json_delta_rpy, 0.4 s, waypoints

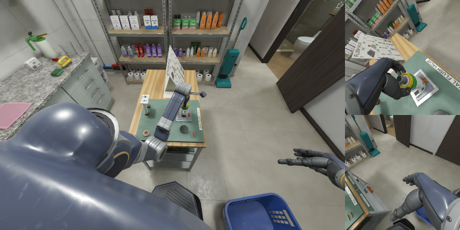R 436 -262 300, 17 57 -80, 79 -57 -23, 96, tips 15 -12 123, 21 106 124, 4 106 125, -13 107 122, -28 104 102. L 589 240 160, -1 0 -100, -94 -35 1, 42, tips 16 -16 125, 24 -72 125, 5 -72 125, -10 -40 59, -21 -40 54. Head 32 53. Camera 102 32 728, 50 32 -80, 53 -85 -1

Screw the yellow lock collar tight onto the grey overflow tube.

{"right": {"position": {"x": 0.3, "y": 0.1, "z": -0.1}}, "left": {"position": {"x": 0.8, "y": -1.6, "z": -2.2}, "rotation": {"roll": -0.1, "pitch": -0.2, "yaw": -45.1}, "grip": 0.28, "thumb": {"thumb_x": 1.0, "thumb_y": -30.0, "thumb_z": -7.9}, "index": {"index_x": -1.6, "index_y": 13.9, "index_z": -3.0}, "middle": {"middle_x": -0.1, "middle_y": 14.9, "middle_z": -4.8}, "ring": {"ring_x": 0.0, "ring_y": -1.4, "ring_z": -2.5}, "little": {"little_x": -0.2, "little_y": -1.8, "little_z": -2.9}}}
